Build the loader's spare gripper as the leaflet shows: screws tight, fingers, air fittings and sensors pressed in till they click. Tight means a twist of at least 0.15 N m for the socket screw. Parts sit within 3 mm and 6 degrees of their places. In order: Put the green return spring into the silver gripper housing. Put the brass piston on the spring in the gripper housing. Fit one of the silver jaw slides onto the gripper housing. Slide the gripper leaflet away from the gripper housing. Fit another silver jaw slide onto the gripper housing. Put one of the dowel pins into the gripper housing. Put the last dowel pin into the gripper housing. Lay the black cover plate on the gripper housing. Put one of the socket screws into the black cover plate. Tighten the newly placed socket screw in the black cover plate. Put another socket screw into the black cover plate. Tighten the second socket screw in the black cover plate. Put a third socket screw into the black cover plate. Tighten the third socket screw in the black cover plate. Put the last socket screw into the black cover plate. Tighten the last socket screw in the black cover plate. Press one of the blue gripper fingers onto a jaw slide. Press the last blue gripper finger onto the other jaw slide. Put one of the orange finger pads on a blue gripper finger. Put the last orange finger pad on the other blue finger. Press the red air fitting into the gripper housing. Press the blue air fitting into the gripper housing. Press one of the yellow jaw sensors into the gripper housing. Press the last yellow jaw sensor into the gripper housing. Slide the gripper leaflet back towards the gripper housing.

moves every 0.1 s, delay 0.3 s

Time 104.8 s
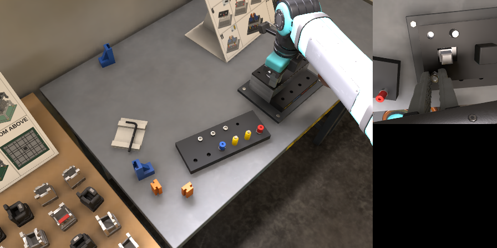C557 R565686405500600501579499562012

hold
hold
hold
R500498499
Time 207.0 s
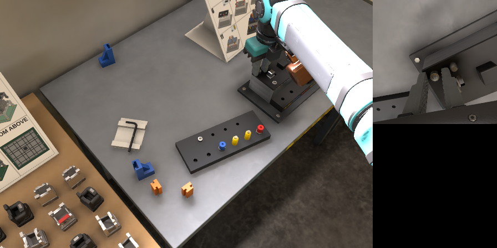C557 R555686416501600500587499549022

R500498498501430500500
R500498498500429500500
R500498499500428500500
R500498499500428500500
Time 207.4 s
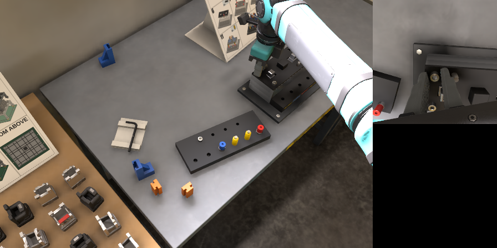C557 R555686416500600501543499590019

R500498499501428500500
R500498498501429500500
R500498498501429500500
R501498498500429500500
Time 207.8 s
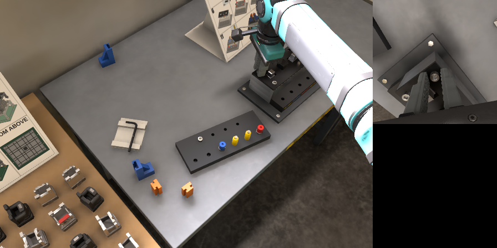C557 R555686416500600500454500589019

R501498499500428500500
R501498499500428501500
R500499499500429501500
R500498498500429501500
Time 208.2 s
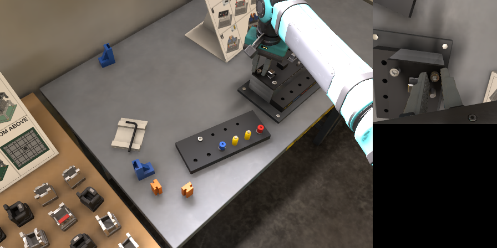C557 R555686416500600500407500537019

R500498498500429500500
R500498499500428500500
R501498499500428500500
R501499499500429501500
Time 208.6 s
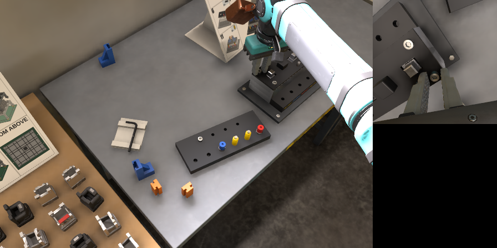C557 R555686416500600499410499457019

R501498499500429501500
R500498498499429500500
R500498499500428500500
R500499499500428500500
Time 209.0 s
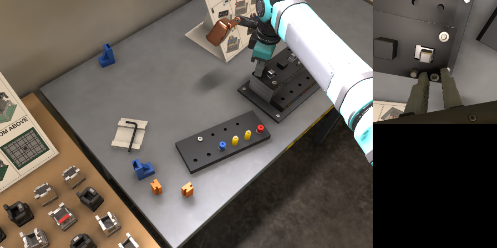C557 R555686416500600500479500402019

R500498499500429500500
R500498499500429500500
R500498499500429499500
R500499499500428499500
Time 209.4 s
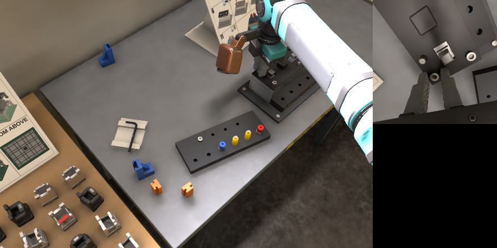C557 R555686416500600500549500413019

R501499499500432499500
R500498499500451499500
hold
R500498498500491500500
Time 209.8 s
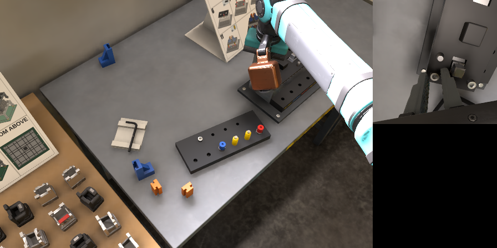C557 R555686416501600500597500476019

hold
hold
hold
R500499499500510500481
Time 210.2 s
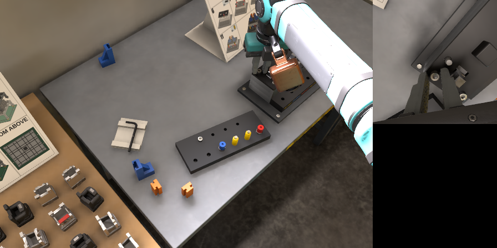C557 R555686416501600500600499509019

R500499499500522500500
R500499499500541500500
R500499499500556500500
R500499499500566500500
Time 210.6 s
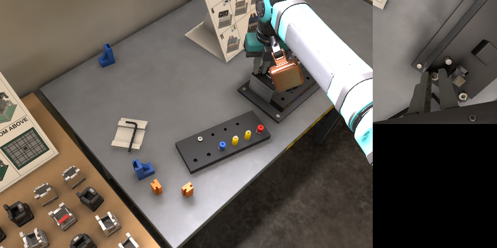C557 R555686416501600500600499504012

R501499499500570500500
R501499499500571500500
R501499499500572500500
R501499498500572500500
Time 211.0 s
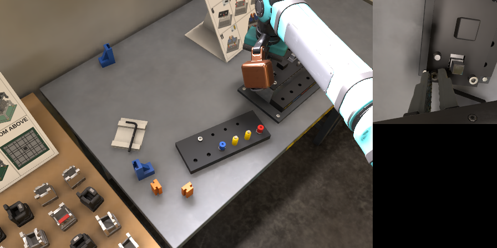C557 R555686416501600499578499437012

R500499498501572500500
R500499498501571500500
R500499498501571500500
R500499498501571500500
